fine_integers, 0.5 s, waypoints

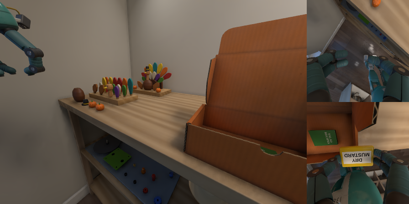R 291 -278 1040, -14 -9 -99, -56 -81 16, 75, tips 0 -49 145, 12 44 146, -12 44 146. L 454 319 1067, 18 0 -98, 0 -100 0, 42, tips 0 30 129, 12 -29 130, -12 -29 130. Base. Head 0 17. Camera 202 0 1079, 96 0 -30, 0 -100 0
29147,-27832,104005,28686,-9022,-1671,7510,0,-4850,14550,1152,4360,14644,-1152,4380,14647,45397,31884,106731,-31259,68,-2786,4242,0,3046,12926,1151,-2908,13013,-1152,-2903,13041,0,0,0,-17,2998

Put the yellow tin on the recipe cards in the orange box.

36335,-19671,100777,29594,-9395,1416,6060,0,-3634,14475,1151,3334,14561,-1152,3449,14572,45376,31865,106737,-31269,70,-2790,4258,0,3014,12946,1152,-2957,13001,-1151,-2988,13028,-9,21,-2,12,3012
